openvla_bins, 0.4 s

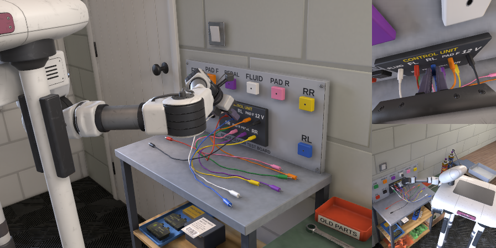R 171 -29 1333, 60 48 64, 62 23 -75, 11. Camera 572, -7 -94 -34

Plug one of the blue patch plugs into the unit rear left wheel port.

130 127 130 128 128 128 0
